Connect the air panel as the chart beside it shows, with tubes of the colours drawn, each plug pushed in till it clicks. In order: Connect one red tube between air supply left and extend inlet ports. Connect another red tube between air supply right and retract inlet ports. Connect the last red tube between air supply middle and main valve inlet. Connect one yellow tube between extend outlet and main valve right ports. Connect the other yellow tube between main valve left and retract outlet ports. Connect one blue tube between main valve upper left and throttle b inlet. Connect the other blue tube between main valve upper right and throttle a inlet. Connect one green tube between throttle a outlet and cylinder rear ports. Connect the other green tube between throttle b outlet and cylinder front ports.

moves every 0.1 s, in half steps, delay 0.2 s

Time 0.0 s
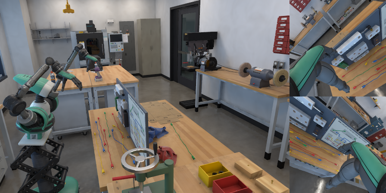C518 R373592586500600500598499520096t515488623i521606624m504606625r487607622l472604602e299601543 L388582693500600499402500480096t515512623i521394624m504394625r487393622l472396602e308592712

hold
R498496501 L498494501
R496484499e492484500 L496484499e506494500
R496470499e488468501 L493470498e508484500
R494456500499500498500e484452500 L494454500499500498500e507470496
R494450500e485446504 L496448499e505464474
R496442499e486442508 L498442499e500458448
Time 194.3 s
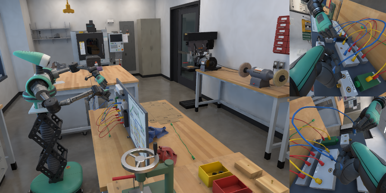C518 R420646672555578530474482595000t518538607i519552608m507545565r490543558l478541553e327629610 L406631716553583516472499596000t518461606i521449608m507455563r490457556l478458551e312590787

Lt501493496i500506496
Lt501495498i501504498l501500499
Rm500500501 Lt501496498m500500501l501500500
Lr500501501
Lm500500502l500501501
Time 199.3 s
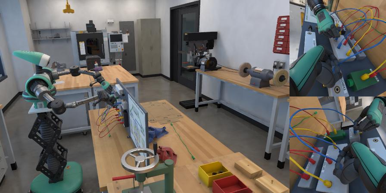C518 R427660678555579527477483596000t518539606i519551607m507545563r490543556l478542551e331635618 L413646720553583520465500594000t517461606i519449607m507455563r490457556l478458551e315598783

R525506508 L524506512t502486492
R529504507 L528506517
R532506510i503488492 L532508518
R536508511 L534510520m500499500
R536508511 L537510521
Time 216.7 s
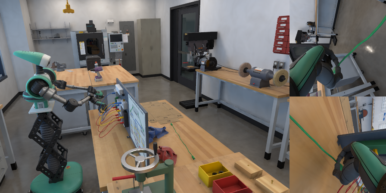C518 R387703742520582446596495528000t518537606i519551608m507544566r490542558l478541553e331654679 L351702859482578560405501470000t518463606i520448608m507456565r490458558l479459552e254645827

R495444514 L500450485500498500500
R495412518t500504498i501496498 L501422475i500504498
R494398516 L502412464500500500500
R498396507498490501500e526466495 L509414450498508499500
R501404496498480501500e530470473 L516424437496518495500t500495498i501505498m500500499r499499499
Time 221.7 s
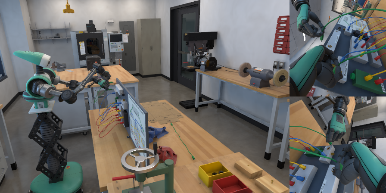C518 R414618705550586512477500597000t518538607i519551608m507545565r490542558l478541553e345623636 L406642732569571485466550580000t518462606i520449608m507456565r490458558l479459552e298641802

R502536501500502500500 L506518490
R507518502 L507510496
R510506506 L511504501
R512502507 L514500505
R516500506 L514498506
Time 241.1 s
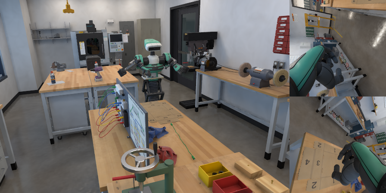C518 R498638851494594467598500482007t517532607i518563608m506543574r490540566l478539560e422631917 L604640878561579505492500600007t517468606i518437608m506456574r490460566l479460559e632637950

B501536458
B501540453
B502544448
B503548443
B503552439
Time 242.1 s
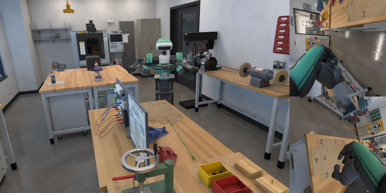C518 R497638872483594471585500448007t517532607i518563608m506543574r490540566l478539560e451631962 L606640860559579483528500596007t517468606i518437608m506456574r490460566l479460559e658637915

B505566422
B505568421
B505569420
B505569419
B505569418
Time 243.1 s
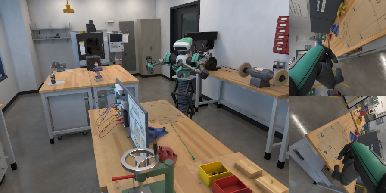C518 R511638901470594485545500411007t517532607i518563608m506543574r490540566l478539560e519631999 L597640833541579454574500567007t517468606i518437608m506456574r490460566l479460559e670637852

B504563426
B504560429
B504557432
B504554436
B503551439
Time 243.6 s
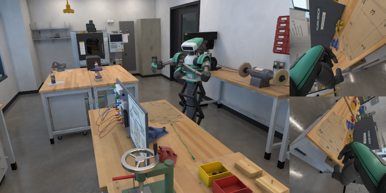C518 R523638911467594493521500402007t517532607i518563608m506543574r490540566l478539560e555631999 L588640823528579445589500546007t517468606i518437608m506456574r490460566l479460559e663637823

B502548443
B502544448
B501540453
B501536458
B501532463
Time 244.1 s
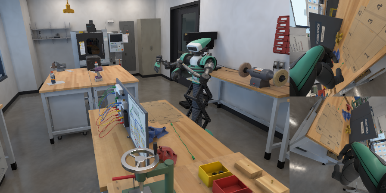C518 R532638916466594500501500400007t517532607i518563608m506543574r490540566l478539560e583631999 L579640817516579441596500527007t517468606i518437608m506456574r490460566l479460559e654637803

B501527468
B501522473
B500518479
B500513486
B500508492
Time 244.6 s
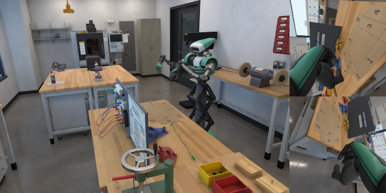C518 R539638918467594504489500401007t517532607i518563608m506543574r490540566l478539560e598631999 L573641814509579440599500515007t517468606i518437608m506456574r490460566l479460559e646637793

hold
hold
hold
hold
hold
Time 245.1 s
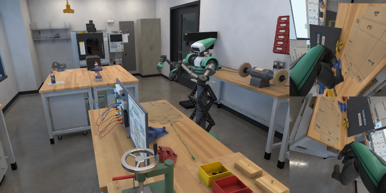C518 R540638919467594505487500401007t517532607i518563608m506543574r490540566l478539560e600631999 L572641814508579439599500513007t517468606i518437608m506456574r490460566l479460559e645637791

hold
hold
B500502500
B500506499
B500510499
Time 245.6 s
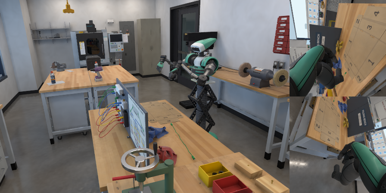C518 R540638919467594505487500401007t517532607i518563608m506543574r490540566l478539560e600631999 L572641814508579439599500513007t517468606i518437608m506456574r490460566l479460559e646637791

B500514499
B500518499
B501522498
B501526498
B501529498
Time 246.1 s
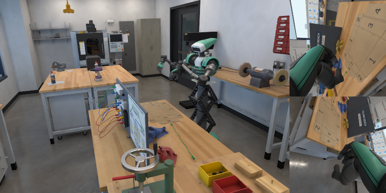C518 R542638913467594505487500401007t517532607i518563608m506543574r490540566l478539560e603631992 L574640808508579439599500513007t517468606i518437608m506456574r490460566l479460559e647637784

B500533498
B500536497
B500540497
B501543496
B501547496
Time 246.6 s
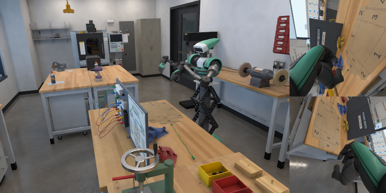C518 R546638899467594505486500401007t517532607i518563608m506543574r490540566l478539560e608631977 L577640794507579439599500512007t517468606i518437608m506456574r490460566l479460559e651637768

B501549496
B501552497
B501554496
B501558496
B501560495
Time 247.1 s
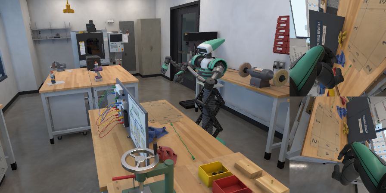C518 R553638877467594505485500401007t517532607i518563608m506543574r490540566l478539560e616631953 L583640772507579439599500511007t517468606i518437608m506456574r490460566l479460559e656637744

B501562495
B501563495
B501565495
B501567495
B501568495
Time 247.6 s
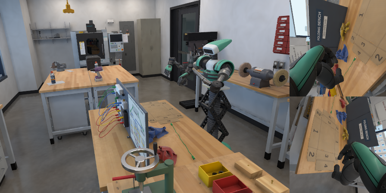C518 R562638850467594506483500401007t517532607i518563608m506543574r490540566l478539560e626631924 L590641744506579439600500509007t517468606i518437608m506456574r490460566l479460559e663637715

B501569495
B501570494
B501571494
B501571495
B501571495
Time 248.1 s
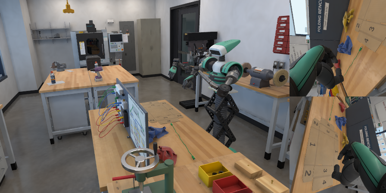C518 R571638819467594507481500402007t517532607i518563608m506543574r490540566l478539560e637631892 L597640712504579439600500507007t517468606i518437608m506456574r490460566l479460559e669637681

B501572494
B501572494
B501571495
B501569495
B502569495
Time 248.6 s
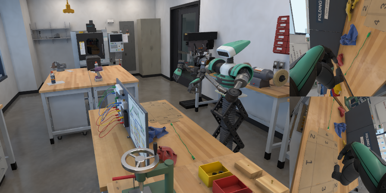C518 R579638786467594507479500402007t517532607i518563608m506543574r490540566l478539560e647631858 L603641679503579439600500505007t517468606i518437608m506456574r490460566l479460559e675637647

B502568495
B501567495
B501565495
B501563495
B501561495
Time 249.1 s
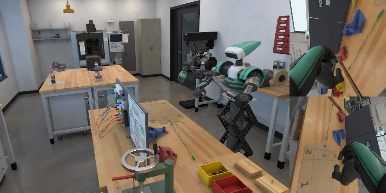C518 R587638755468594508477500403007t517532607i518563608m506543574r490540566l478539560e655631826 L609641647502579439600500503007t517468606i518437608m506456574r490460566l479460559e680637614

B501559495
B501557496
B501554496
B500551496
B501548496
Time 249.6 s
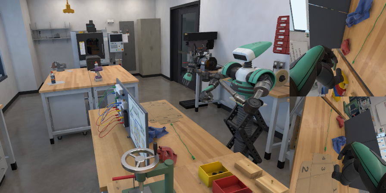C518 R593638727468594508476500403007t517532607i518563608m506543574r490540566l478539560e662631798 L613641619501579439600500502007t517468606i518437608m506456574r490460566l479460559e684637586

B501546497
B501543497
B500539497
B500535497
B500532497
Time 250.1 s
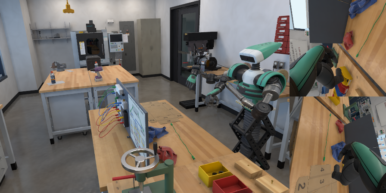C518 R597638706468594509475500403007t517532607i518563608m506543574r490540566l478539560e668631776 L616641598500579439600500501007t517468606i518437608m506456574r490460566l479460559e686637564

B501529498
B501525498
B501521498
B500517498
B500513499
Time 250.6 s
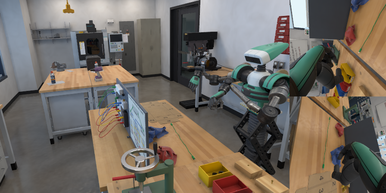C518 R600638692468594509474500404007t517532607i518563608m506543574r490540566l478539560e671631763 L618641584500579439600500500007t517468606i518437608m506456574r490460566l479460559e688637551

B500509500
B500505500
hold
hold
hold
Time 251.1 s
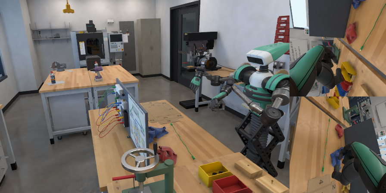C518 R601638687468594509473500404007t517532607i518563608m506543574r490540566l478539560e672631759 L619641579500579439600500500007t517468606i518437608m506456574r490460566l479460559e688637547

hold
hold
hold
R483514498502510501500 L490514494
R465530499504520505500 L476532488
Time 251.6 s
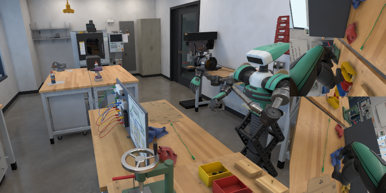C518 R601638688468594509473500404007t517532607i518563608m506543574r490540566l478539560e672631759 L619641579500579439600500500007t517468606i518437608m506456574r490460566l479460559e688637547

R451550495504528507500 L462552482500498500500
R448560492507532509500 L452562478
R450566491507536509500 L447570475501498502500
R452566491507538510500 L447570473501498502500
R454570490507540510500 L447572475501498502500
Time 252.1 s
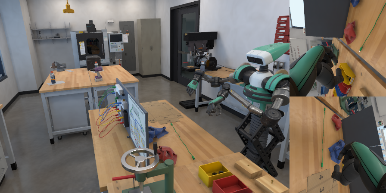C518 R591648687467592520454502411007t517532607i518563608m506543574r490540566l478539560e669635755 L611651576501579439600500501007t517468606i518437608m506456574r490460566l479460559e690640547

R451574489507540510500 L447572475501498502500
R449576489507540510500 L447572475501496504500
R447576488509540510500 L447574475501496504500
R447576488509540510500 L445572474503496503500
R447576490508540512500 L445572474503494503500
